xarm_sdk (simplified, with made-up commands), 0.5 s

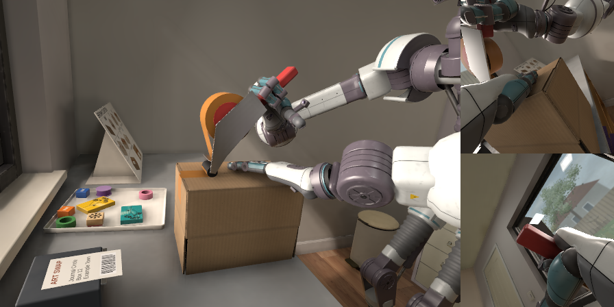R 704 80 1160, 13 99 9, 79 -16 60, 31, tips 0 -3 151, 31 47 86, 9 51 81. L 713 74 905, 18 -40 -90, -37 82 -44, 34, tips 67 -130 92, 38 -178 119, 6 -190 126. Base. Camera 998 587 1177, -33 -91 -25, -94 32 7
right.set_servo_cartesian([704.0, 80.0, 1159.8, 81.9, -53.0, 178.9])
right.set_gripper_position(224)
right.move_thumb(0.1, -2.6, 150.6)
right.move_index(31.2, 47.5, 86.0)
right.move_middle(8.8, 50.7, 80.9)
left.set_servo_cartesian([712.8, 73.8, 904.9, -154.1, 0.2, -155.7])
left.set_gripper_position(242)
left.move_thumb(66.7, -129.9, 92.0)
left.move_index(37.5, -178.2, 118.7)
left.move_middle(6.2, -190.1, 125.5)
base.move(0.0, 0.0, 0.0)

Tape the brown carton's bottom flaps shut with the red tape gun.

right.set_servo_cartesian([705.9, 79.8, 1158.2, 81.1, -54.0, 179.4])
right.set_gripper_position(236)
right.move_thumb(-0.1, -2.7, 150.5)
right.move_index(31.0, 51.8, 85.6)
right.move_middle(8.4, 49.4, 76.2)
left.set_servo_cartesian([717.4, 92.1, 936.9, -159.5, 0.1, -155.8])
left.set_gripper_position(204)
left.move_thumb(71.2, -128.3, 91.9)
left.move_index(37.4, -176.7, 119.9)
left.move_middle(7.3, -178.8, 137.1)
base.move(-0.1, -0.1, 0.0)
